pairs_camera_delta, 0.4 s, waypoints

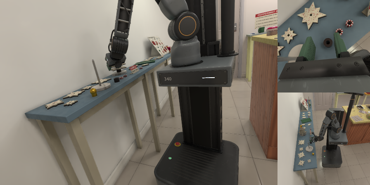R -148 -156 804, -31 34 89, 85 -32 42, 47. Base. Camera 1042, -20 -93 -32

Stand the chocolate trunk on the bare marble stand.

position x=+3 y=+42 z=+39 rotation rx=+0.4 ry=+1.2 rz=+0.5 | base forward=+0 left=+0 turn_left=+0.0
